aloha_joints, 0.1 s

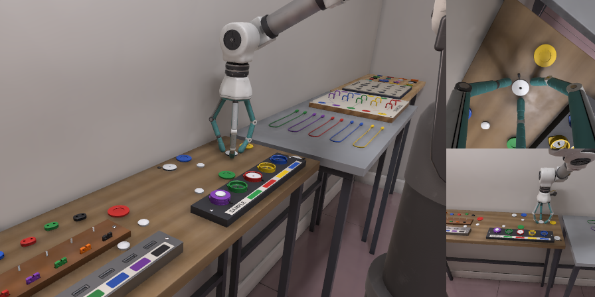R joints 63 59 -96 63 -90 58 1, 519 -467 12, 0 -1 -100, -100 -7 0, 40, tips 0 -26 200, 23 14 200, -23 14 199. Torso joints 508. Base. Camera 21 338 374, 51 -78 -35, -82 -56 6
[1.108, 1.037, -1.678, 1.102, -1.568, 1.011, 0.012, 0.23, 0.000, -0.026, 0.200, 0.023, 0.014, 0.200, -0.023, 0.014, 0.199, 0.508, 0.000, 0.000, 0.000]

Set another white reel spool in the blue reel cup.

[1.105, 1.035, -1.678, 1.099, -1.566, 1.007, 0.010, 0.17, 0.000, -0.021, 0.200, 0.019, 0.010, 0.200, -0.019, 0.011, 0.199, 0.508, 0.000, 0.000, 0.000]
